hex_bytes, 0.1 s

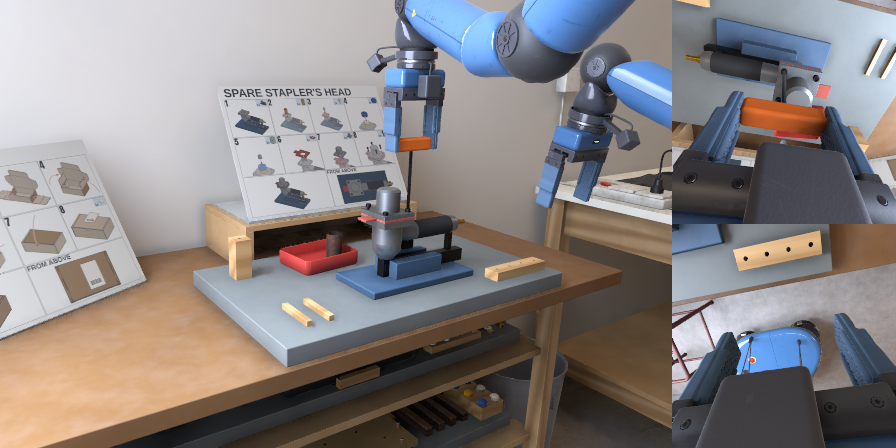R 405 217 1002, -11 98 17, 84 0 55, 94. L 132 130 1005, 0 100 0, -82 0 -57, 75. Base. Camera 419, 1 27 96, 100 -2 0

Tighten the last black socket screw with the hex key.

8008008008008008000087AC7CA7DE8037FD7414C9800800800
